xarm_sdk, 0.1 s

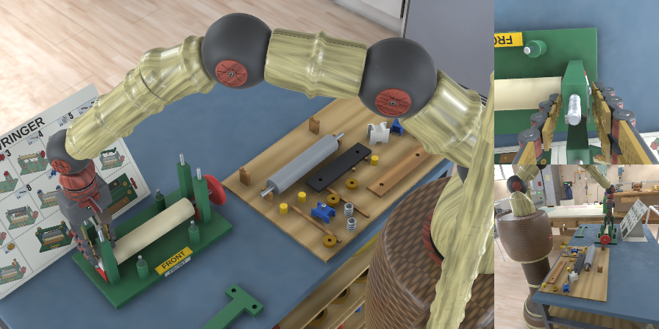R 638 409 967, -1 0 -100, 6 100 0, 38. Base. Camera -245 782 2110, 52 -47 -71, -70 -71 -4
arm.set_servo_cartesian([638.5, 409.1, 966.8, -179.9, -0.3, 176.6])
arm.set_gripper_position(243)
base.move(0.0, 0.0, 0.0)

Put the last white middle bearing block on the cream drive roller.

arm.set_servo_cartesian([639.1, 409.3, 967.2, -179.9, -0.4, 176.6])
arm.set_gripper_position(284)
base.move(-0.1, -0.1, 0.0)
